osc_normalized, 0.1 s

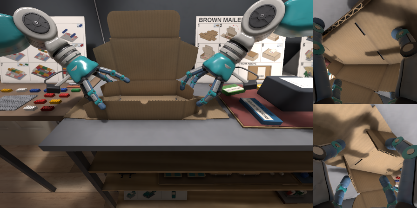R 480 -125 55, 1 50 -86, -1 86 50, 81, tips 0 -48 123, 49 0 123, 0 47 123, -45 0 121. L 485 152 51, 1 -58 -81, -14 80 -58, 121, tips 0 61 125, 79 0 120, 0 -74 123, -76 0 122. Base. Head 0 36. Camera 162 -1 240, 81 0 -58, 0 -100 0

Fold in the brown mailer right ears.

[0.000, 0.062, -0.001, 0.087, 0.006, -0.001, -0.29, 0.000, 0.000, 0.000, 0.000, 0.000, 0.000, 0.000, 0.000, 0.000, -0.008, 0.000, 0.005, 0.000, 0.000, 0.000, 0.000, 0.000, 0.000, -1.00, 0.000, 0.000, 0.000, 0.000, 0.000, 0.000, 0.000, 0.000, 0.000, 0.000, 0.000, 0.000, 0.000, 0.000, 0.000, 0.000, 0.000]
